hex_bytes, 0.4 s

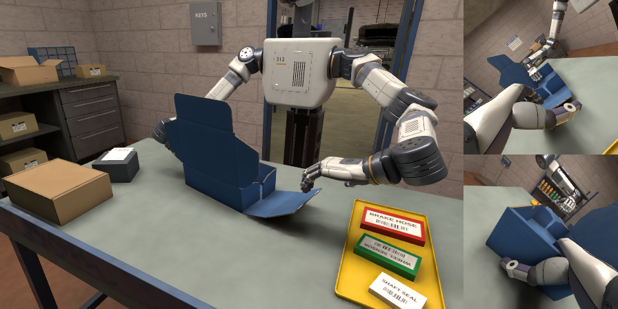R -100 445 800, 23 95 -20, 79 -30 -54, 1, tips 86 17 101, 19 32 98, 6 34 96, -9 32 92, -23 41 97. L 215 345 556, -28 93 24, 69 37 -62, 45, tips 89 -19 99, 21 -80 126, 4 -78 126, -13 -77 121, -28 -81 109. Base. Camera 450, 0 40 92, 100 1 0

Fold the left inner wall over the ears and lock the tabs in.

800800800800800800FF480080080080080080080080080080080080080080080080F8CC7BB800800800883800800800800800800800800800800800800800800800800800800
